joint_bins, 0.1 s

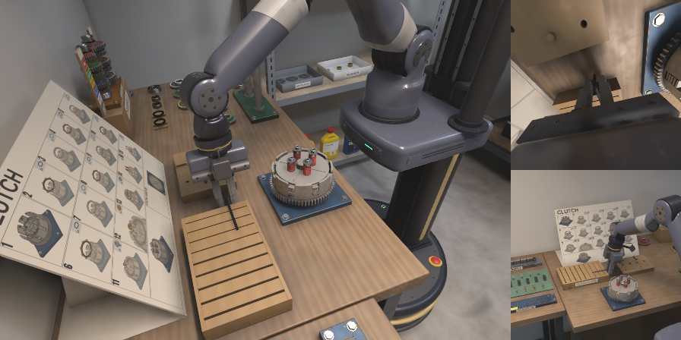R joints -15 52 69 11 57 100, 585 180 911, 0 17 -99, -100 0 0, 15. Torso joints 525. Base. Camera 635 631 1344, -20 -75 -63, -95 31 -8

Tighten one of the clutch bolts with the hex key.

126 129 126 119 132 135 36 128 128 128 128
